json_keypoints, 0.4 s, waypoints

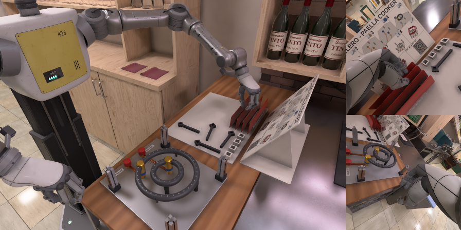R 487 -321 221, 0 0 -100, 85 53 0, 32, tips 15 27 134, 26 76 135, 7 75 135, -11 43 71. L 747 439 122, -1 -1 -100, -91 41 0, 13, tips 16 -36 134, 25 -66 135, 7 -65 135, -11 -43 71. Base. Camera 895 -445 676, -43 69 -58, 86 50 -5
{"right": {"points": [486.3, -320.9, 340.9, 464.6, -335.2, 220.8, 509.1, -307.4, 220.9], "thumb": [14.6, 26.6, 134.2], "index": [25.6, 75.6, 135.3], "middle": [6.7, 74.9, 135.5], "ring": [-10.7, 43.5, 71.4]}, "left": {"points": [747.9, 439.9, 242.4, 731.9, 445.4, 122.4, 762.4, 431.7, 122.4], "thumb": [16.1, -36.0, 134.2], "index": [25.2, -65.7, 135.0], "middle": [6.9, -65.5, 134.9], "ring": [-10.6, -43.3, 71.2]}, "base": [0.0, 0.0, 0.000]}

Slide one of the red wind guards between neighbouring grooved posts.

{"right": {"points": [486.7, -320.9, 340.7, 464.7, -335.2, 220.7, 509.6, -307.2, 220.8], "thumb": [14.5, 26.1, 134.2], "index": [25.6, 76.2, 135.6], "middle": [6.8, 75.6, 135.8], "ring": [-11.0, 43.7, 71.4]}, "left": {"points": [806.3, 506.4, 225.3, 789.2, 508.0, 105.3, 822.9, 504.0, 105.2], "thumb": [16.2, -35.6, 134.3], "index": [25.2, -65.1, 134.9], "middle": [6.9, -65.7, 135.0], "ring": [-10.6, -43.3, 71.4]}, "base": [-0.1, 0.0, 0.000]}
